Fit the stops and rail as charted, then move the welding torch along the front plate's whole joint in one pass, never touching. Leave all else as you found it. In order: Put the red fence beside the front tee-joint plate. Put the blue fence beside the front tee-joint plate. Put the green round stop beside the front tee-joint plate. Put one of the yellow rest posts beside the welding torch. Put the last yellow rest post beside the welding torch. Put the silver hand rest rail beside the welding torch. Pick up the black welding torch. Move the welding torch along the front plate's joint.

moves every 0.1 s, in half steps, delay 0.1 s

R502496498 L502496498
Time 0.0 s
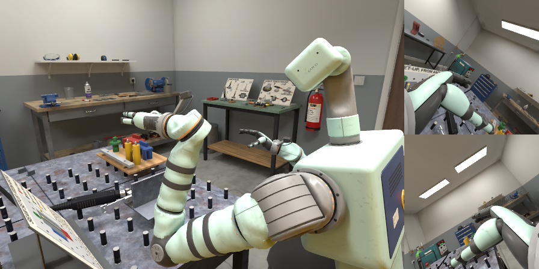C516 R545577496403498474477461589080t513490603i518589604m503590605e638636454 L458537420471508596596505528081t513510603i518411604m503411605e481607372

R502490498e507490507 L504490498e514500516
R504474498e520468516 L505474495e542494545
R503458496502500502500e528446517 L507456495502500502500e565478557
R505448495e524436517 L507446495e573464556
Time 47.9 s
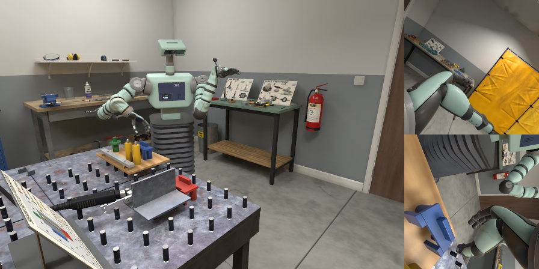C516 R416592577534582454570511571046t513510604i518569606m504569605e343576631 L536514598478508403403505522081t513510603i518411604m503411605e495580648

R507550495t500505500m500495500 L501496506
R509554493t500505500i500495500m500495500
R506546497t500501500i500499500m500499500
R502534502t500509498i499493498m500497499
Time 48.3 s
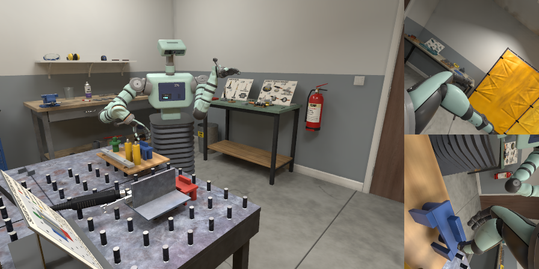C516 R417603575534582454570510571036t513515605i518564606m504564605e346582633 L536513598478508403403505522081t513510603i518411604m503411605e495580648

R502518502t500501500i500497500m500498500
Rt500506499i500495499
Rt501513497i500491498m500495499
Rt502521494i499487497m500492498
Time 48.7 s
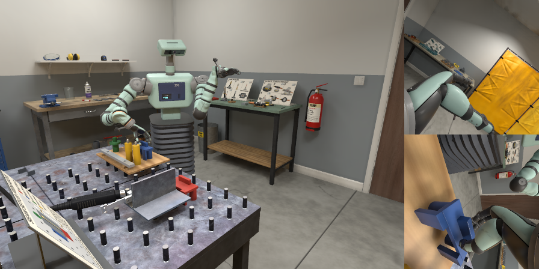C516 R418608575534582454570510571027t513520604i518559605m504561605e347585634 L536513598478508403403505522081t513510603i518411604m503411605e495580648

Rt500498501i500502501m500498500
R500496502m500497501
Rm500498501
Rt500496501m500496501
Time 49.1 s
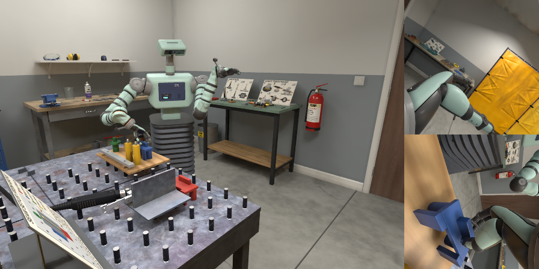C516 R417608575534582454570510571022t513523604i518559606m504556605e347585634 L536514598478508403403505522081t513510603i518411604m503411605e495580648

Rt500498500m500495500
Rm500495500
Rm500495500
Rm500495500
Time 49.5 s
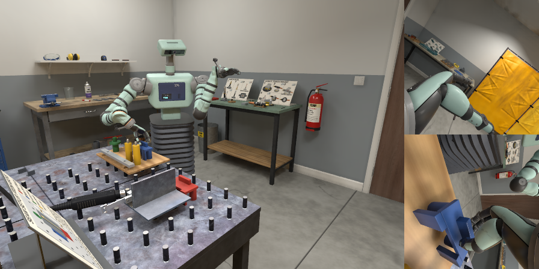C516 R417608575534582454570511571023t513520604i518560606m504551605e347585634 L536514598478508403403505522081t513510603i518411604m503411605e495580648

Rt500501500i500498500m500499500
Rt501511498i500492498m500497498
Rt502520494i500486496m500494496
Rt502526490i499483494m500492495
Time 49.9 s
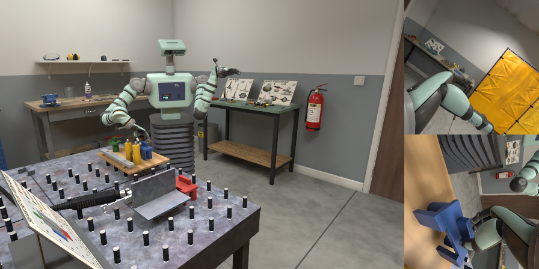C516 R418608575534582454570511571015t513525604i518556605m504549605e347585634 L537514598478508403403505522081t513510603i518411604m503411605e495580648

Rt502521492
Rt502522491i499483494m500492497
R502492502
R504472502
